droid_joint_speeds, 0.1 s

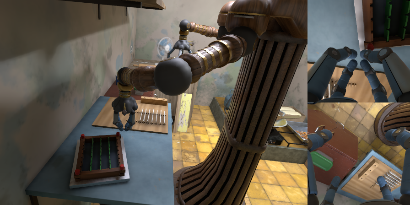R joints 97 83 -86 146 89 -98 -42, 373 -412 298, 0 0 -100, 0 100 0, 157, tips 0 -89 179, 89 0 179, 0 88 179, -88 0 179. L joints 64 82 -112 116 72 -74 -59, 566 317 91, 1 1 -100, 43 90 1, 17, tips 0 18 179, 18 0 179, 0 -18 179, -18 0 179. Torso joints 457. Base. Camera 262 1150 665, 17 -89 -43, -97 -22 8

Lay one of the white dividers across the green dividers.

[0.00, 0.00, 0.00, 0.00, 0.00, 0.00, 0.00, 0.19, 0.000, 0.000, 0.000, 0.000, 0.000, 0.000, 0.000, 0.000, 0.000, 0.000, 0.000, 0.000, -0.49, -0.15, 0.07, 0.06, -0.07, -0.18, 0.38, 0.92, 0.000, 0.000, 0.000, 0.000, 0.000, 0.000, 0.000, 0.000, 0.000, 0.000, 0.000, 0.000, 0.000, 0.000, 0.000, 0.00]
